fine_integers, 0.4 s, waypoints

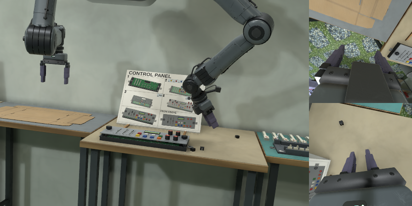R 255 -418 84, 18 -52 -83, -94 -33 0, 31. L 253 299 215, 0 0 -100, 0 -100 0, 94. Base. Camera -1247 -235 401, 99 5 -16, 7 -99 8
25497,-41771,8380,22182,-15742,6670,3088,25285,29947,21545,-31408,-2,-3,9400,0,0,0

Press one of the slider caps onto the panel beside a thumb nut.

35797,-52963,5961,19703,-13254,10673,3088,25280,29961,21542,-31416,-2,2,9400,0,6,-2
